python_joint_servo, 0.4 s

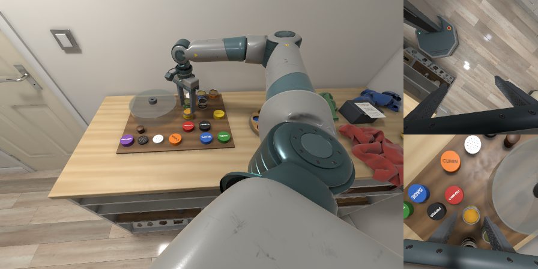R joints 95 71 -100 101 -89 85 -53, 549 -490 84, -1 0 -100, 99 -12 -1, 70. L joints 0 116 13 130 118 -83 41, 379 423 272, 0 0 -100, 0 100 0, 128. Torso joints 730. Base. Head -51 49. Camera 104 -61 573, 42 -51 -75, -77 -64 0
right.servo_j([1.662, 1.232, -1.748, 1.770, -1.554, 1.478, -0.916])
right.gripper.move(0.070)
left.servo_j([-0.006, 2.020, 0.233, 2.263, 2.056, -1.447, 0.718])
left.gripper.move(0.128)
torso.move(0.730)
base.move(0.000, 0.000, 0.000)
head.move(-0.881, 0.848)

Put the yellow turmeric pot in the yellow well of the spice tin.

right.servo_j([1.622, 1.228, -1.759, 1.763, -1.577, 1.430, -0.918])
left.servo_j([-0.009, 2.021, 0.234, 2.262, 2.056, -1.446, 0.717])
